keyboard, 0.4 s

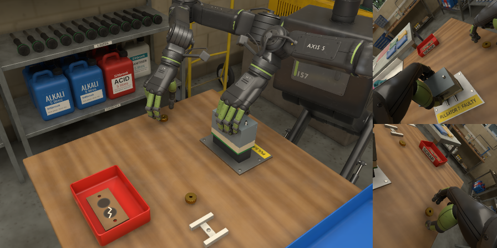R -68 579 848, 0 100 -1, -59 -1 -81, 55, tips 15 12 125, 24 81 126, 7 82 126, -10 40 66, -21 39 59. L 121 516 705, 1 100 2, 82 -2 57, 51, tips 15 -13 124, 21 -79 126, 4 -79 125, -12 -79 122, -28 -77 109. Base. Camera 1416, 0 60 80, 100 0 0

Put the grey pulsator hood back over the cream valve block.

R> f18 s1 x16 thumb 0 5 0 index 0 -8 0 middle 0 -7 0 L> r2 z11 thumb 0 25 3 index 0 -16 1 middle 0 -12 1 ring 0 -10 0 little 0 -10 0
